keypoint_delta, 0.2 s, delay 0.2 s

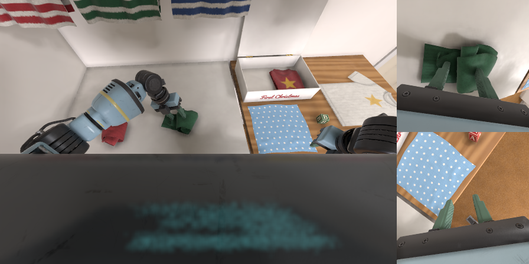R 392 451 182, 22 93 29, 79 0 -61, 40. L -94 574 388, 36 93 -4, 93 -36 -11, 52. Base. Head 0 62. Camera 729, 0 88 47, 100 0 0

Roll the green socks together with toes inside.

R500500500500500501500500500 L496501500504498500496502500 B500500500
